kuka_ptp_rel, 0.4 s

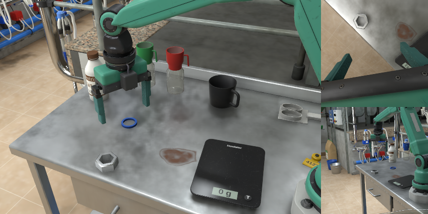R joints -52 24 87 68 -144, 308 390 203, 1 2 -100, 27 -96 -1, 110. Camera -335 504 645, 79 -25 -56, -33 -94 -4

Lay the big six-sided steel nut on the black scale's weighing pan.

PTP_REL {A1 0.06, A2 12.44, A3 -8.37, A4 -3.70, A5 -5.85}
